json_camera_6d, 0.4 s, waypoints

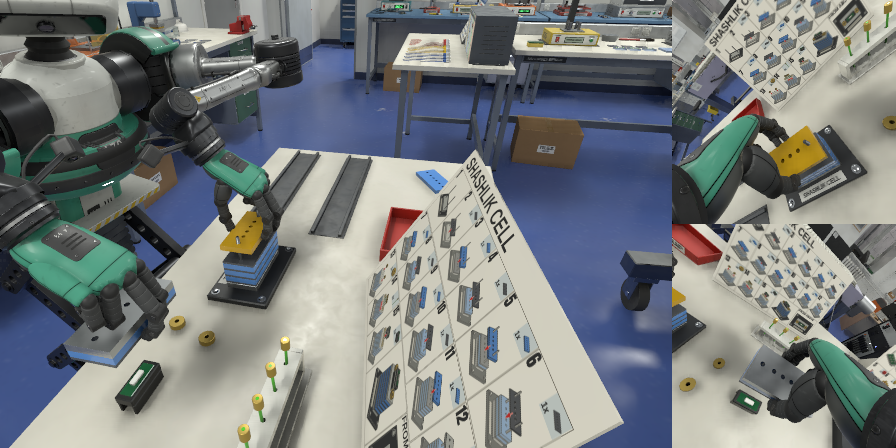R -242 112 467, 0 84 54, 97 12 -19, 51, tips 15 12 124, 24 78 125, 6 78 125, -10 42 56, -22 42 51. L -153 6 704, 0 81 58, -97 -13 18, 51, tips 15 -13 124, 24 -79 125, 6 -79 125, -10 -40 59, -21 -40 54. Base. Camera 496, 0 -84 -54
{"right": {"position": [-0.242, 0.112, 0.467], "rotation": [0.224, -0.530, 0.818, 0.975, 0.120, -0.189], "gripper": 0.051, "thumb": [0.015, 0.012, 0.124], "index": [0.024, 0.078, 0.125], "middle": [0.006, 0.078, 0.125], "ring": [-0.010, 0.042, 0.056], "little": [-0.022, 0.042, 0.051]}, "left": {"position": [-0.153, 0.006, 0.704], "rotation": [-0.226, 0.568, -0.791, -0.974, -0.130, 0.185], "gripper": 0.051, "thumb": [0.015, -0.013, 0.124], "index": [0.024, -0.079, 0.125], "middle": [0.006, -0.079, 0.125], "ring": [-0.010, -0.040, 0.059], "little": [-0.021, -0.040, 0.054]}, "base": [0.000, 0.000, 0.000]}

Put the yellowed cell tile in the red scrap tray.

{"right": {"position": [-0.243, 0.110, 0.466], "rotation": [0.224, -0.529, 0.819, 0.975, 0.120, -0.189], "gripper": 0.036, "thumb": [0.016, 0.034, 0.121], "index": [0.023, 0.066, 0.123], "middle": [0.006, 0.066, 0.122], "ring": [-0.010, 0.041, 0.057], "little": [-0.021, 0.042, 0.051]}, "left": {"position": [-0.150, -0.024, 0.686], "rotation": [-0.225, 0.568, -0.792, -0.974, -0.130, 0.184], "gripper": 0.036, "thumb": [0.016, -0.028, 0.122], "index": [0.023, -0.072, 0.124], "middle": [0.006, -0.071, 0.123], "ring": [-0.010, -0.041, 0.057], "little": [-0.021, -0.041, 0.051]}, "base": [0.000, 0.000, 0.000]}
